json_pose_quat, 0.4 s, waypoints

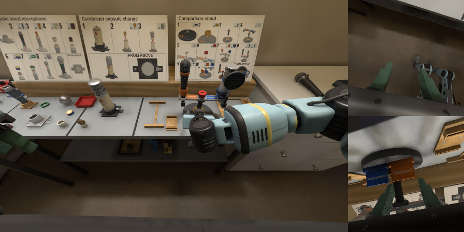R 572 -85 77, 86 -3 -50, 4 100 0, 49. L 334 374 211, 0 1 -100, 5 -100 0, 52. Base. Head 1 49. Camera 218 2 463, 66 1 -75, 2 -100 0
{"right": {"position": [0.572, -0.085, 0.077], "rotation": [0.498, 0.017, 0.867, -0.010], "gripper": 0.049}, "left": {"position": [0.334, 0.374, 0.211], "rotation": [0.003, -1.000, -0.025, -0.002], "gripper": 0.052}, "base": [0.000, 0.000, 0.000], "head": [0.018, 0.851]}

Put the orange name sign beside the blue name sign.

{"right": {"position": [0.527, -0.085, 0.092], "rotation": [0.497, 0.017, 0.867, -0.009], "gripper": 0.094}, "left": {"position": [0.335, 0.374, 0.211]}, "head": [0.021, 0.850]}
